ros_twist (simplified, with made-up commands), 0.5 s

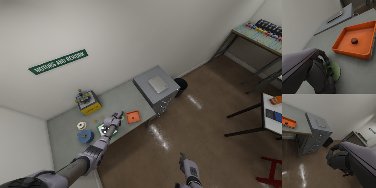R 231 -251 246, 0 -1 -100, 100 0 0, 0, tips 32 78 94, 26 110 121, 5 41 64, -11 37 59, -27 36 54. L 445 318 1, 0 0 -100, -100 0 0, 21, tips 16 -21 108, 23 -71 110, 5 -44 75, -11 -40 66, -27 -37 59. Base. Camera 223 21 1019, 47 15 -87, 31 -95 0

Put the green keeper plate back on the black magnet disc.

right_twist: {linear: {x: 0.000, y: 0.000, z: 0.000}, angular: {x: 0.00, y: 0.00, z: 0.00}}
right_gripper: {position: 0.000}
right_thumb: {thumb_x: 0.000, thumb_y: 0.000, thumb_z: 0.000}
right_index: {index_x: 0.000, index_y: 0.000, index_z: 0.000}
right_middle: {middle_x: 0.000, middle_y: 0.000, middle_z: 0.000}
right_ring: {ring_x: 0.000, ring_y: 0.000, ring_z: 0.000}
right_little: {little_x: 0.000, little_y: 0.000, little_z: 0.000}
left_twist: {linear: {x: 0.000, y: 0.000, z: 0.000}, angular: {x: 0.00, y: 0.00, z: 0.00}}
left_gripper: {position: 0.013}
left_thumb: {thumb_x: 0.000, thumb_y: -0.011, thumb_z: -0.001}
left_index: {index_x: -0.001, index_y: 0.014, index_z: 0.000}
left_middle: {middle_x: 0.000, middle_y: 0.000, middle_z: 0.000}
left_ring: {ring_x: 0.000, ring_y: 0.000, ring_z: 0.000}
left_little: {little_x: 0.000, little_y: 0.000, little_z: 0.000}
cmd_vel: {linear: {x: 0.000, y: 0.000}, angular: {z: 0.000}}
